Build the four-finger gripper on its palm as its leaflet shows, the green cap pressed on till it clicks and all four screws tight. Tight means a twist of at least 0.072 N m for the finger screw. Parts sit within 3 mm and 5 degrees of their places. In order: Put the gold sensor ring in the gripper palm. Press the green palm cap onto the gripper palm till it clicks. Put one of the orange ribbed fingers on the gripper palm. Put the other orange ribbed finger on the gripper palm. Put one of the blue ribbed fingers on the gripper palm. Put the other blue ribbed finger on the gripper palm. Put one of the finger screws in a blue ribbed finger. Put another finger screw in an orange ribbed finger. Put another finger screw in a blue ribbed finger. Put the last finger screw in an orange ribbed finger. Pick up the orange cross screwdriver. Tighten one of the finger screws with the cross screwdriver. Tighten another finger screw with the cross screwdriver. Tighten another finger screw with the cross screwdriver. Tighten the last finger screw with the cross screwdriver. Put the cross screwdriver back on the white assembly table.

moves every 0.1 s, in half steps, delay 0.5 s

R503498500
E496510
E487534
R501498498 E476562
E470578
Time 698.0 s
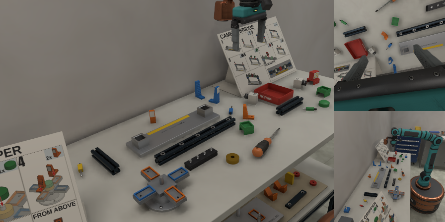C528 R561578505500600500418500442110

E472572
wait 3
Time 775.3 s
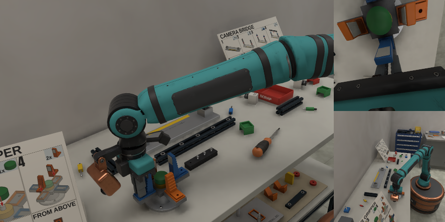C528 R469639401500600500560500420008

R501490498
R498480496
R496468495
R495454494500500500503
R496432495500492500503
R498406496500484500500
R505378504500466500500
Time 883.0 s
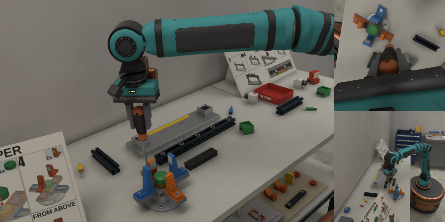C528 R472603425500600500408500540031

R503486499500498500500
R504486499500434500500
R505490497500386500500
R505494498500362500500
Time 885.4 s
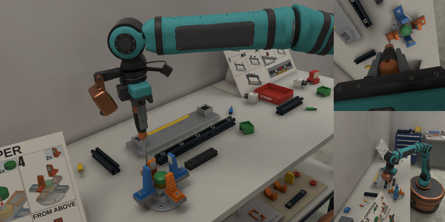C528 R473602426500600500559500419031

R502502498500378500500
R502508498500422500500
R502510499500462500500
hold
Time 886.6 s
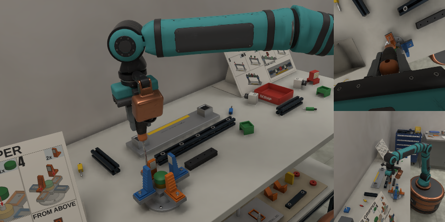C528 R472603426500600500591500541031

R504502501500614500500
R504502500500614500500
R504502499500616500500
R504500499500616500500
R504500498500616500500
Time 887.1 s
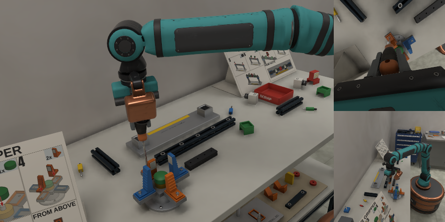C528 R472603426500600500600500509031

R504500499500616500500
R504500499500616500500
R504502498500616500500
R504502498500616500500
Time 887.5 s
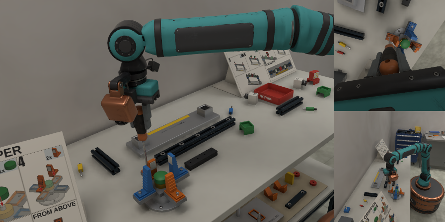C528 R472603426500600500587500450031

R503502497500614500500
R503502497500616500500
R504502498500612500500
R502496500500470500500
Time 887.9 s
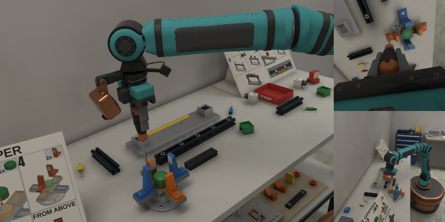C528 R473603426500600500542500409031

hold
hold
hold
hold
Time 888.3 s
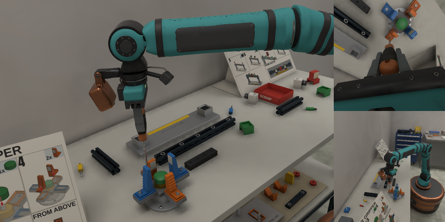C528 R473603426500600500484500401031

hold
hold
R504492500
R504486500
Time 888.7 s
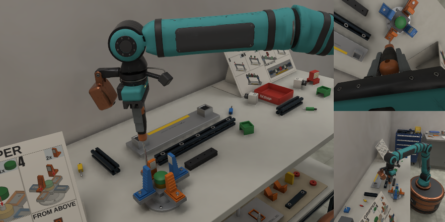C528 R473603426500600500499500400031

R504478500
R502470498500494500500
R490460488500470502500
R477464477500442500500
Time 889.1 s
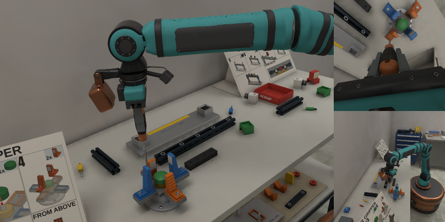C528 R473603426500600500504500400031

R466472467500406500500
R463480464500380500500
R467490463500362500500
R471492463500354500500
R477496460500350500500
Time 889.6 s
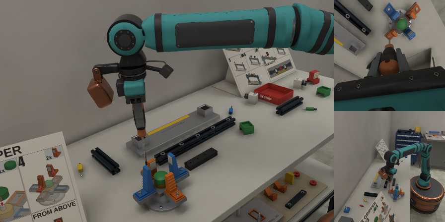C528 R471599425500600500516500401031

R483496459500348500500
R492496458500348500500
R501496458500348500500
R511498456500348500500
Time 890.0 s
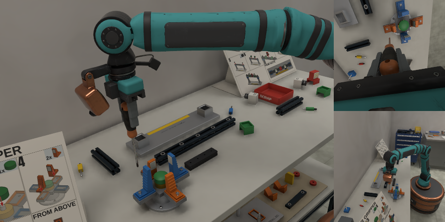C528 R466597419500600500575500433031

R518500455500348500500
R524500455500348500500
R527502455500352500500
R528510458500368500500
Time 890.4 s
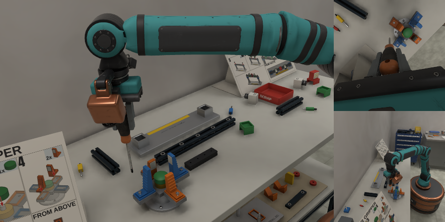C528 R463596413500600500600500509031

R526518462500390500500
R520518474500428500500
R512510485500460500500
R506502492
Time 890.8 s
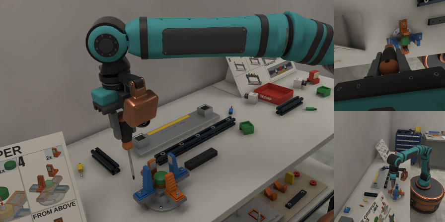C528 R466597406500600500562500578031

hold
hold
R504496499
hold
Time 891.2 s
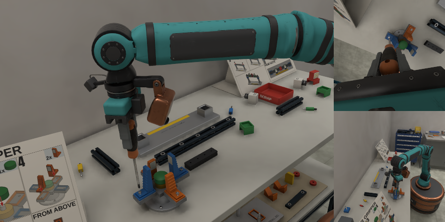C528 R469600402500600500519500598031

R502500500
R500504500
R500508500
R502508500
R502508500
R504506499500506500500
